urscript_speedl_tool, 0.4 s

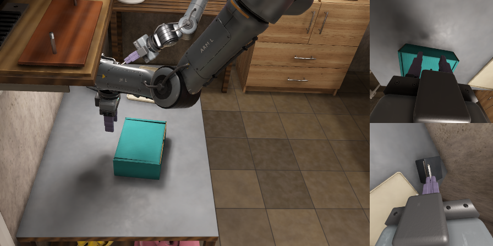R -168 782 1270, -75 65 13, -59 -74 32, 0. L -186 820 918, -2 100 1, 6 0 100, 44. Base. Camera 964, 5 66 75, 100 -8 0

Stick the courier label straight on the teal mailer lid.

speedl(in_tool([0.039, -0.026, -0.025, 0.02, 0.06, -0.06]), a=5) # right
rq_move(255) # right
speedl(in_tool([0.000, 0.000, 0.000, 0.00, 0.00, 0.00]), a=5) # left
rq_move(137) # left
set_base([0.000, 0.000, 0.000])
